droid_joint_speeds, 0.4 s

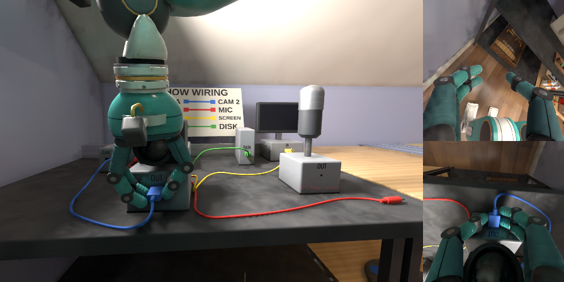R joints 143 47 -109 117 92 -65 15, 462 -50 824, 22 -7 -97, 15 99 -4, 18, tips 0 -17 145, 12 19 146, -12 18 146. L joints -24 27 -16 127 -6 -25 147, 237 236 547, 68 -18 -72, 23 -87 44, 40, tips 0 29 145, 12 -28 146, -12 -28 146. Torso joints 352. Base. Camera 177 -32 934, 93 -35 -12, -35 -94 0

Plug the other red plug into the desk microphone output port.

[0.04, 0.01, 0.02, 0.06, -0.01, -0.01, 0.06, 0.81, 0.000, -0.005, 0.003, 0.000, 0.000, 0.000, 0.000, 0.004, 0.000, 0.00, 0.00, 0.00, 0.00, 0.00, 0.00, 0.00, 0.68, 0.000, 0.000, 0.000, 0.000, 0.000, 0.000, 0.000, 0.000, 0.000, 0.000, 0.000, 0.000, 0.000]
